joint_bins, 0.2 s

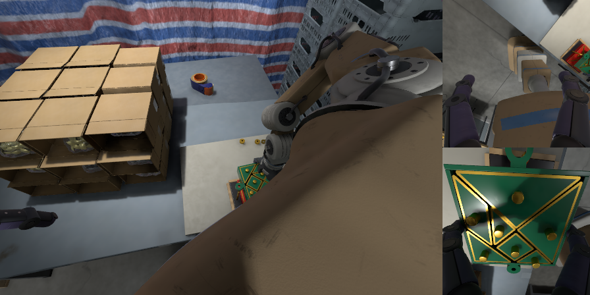R joints 61 70 -119 138 -52 -47 -1, 120 -350 173, 1 0 -100, -82 57 -1, 126, tips 0 -83 140, 0 80 142. L joints 134 18 -84 120 -83 45 -73, 254 128 553, 0 0 -100, 0 -100 0, 126, tips 0 75 146, 0 -74 147. Torso joints 672. Base. Head -48 56. Camera 61 -55 779, 37 -42 -83, -74 -67 0

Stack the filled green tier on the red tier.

114 125 127 116 149 124 117 255 128 128 128 128 128 128 128 128 128 128 128 128 128 255 128 128 128 128 128 128 128 128 128 128 128 128
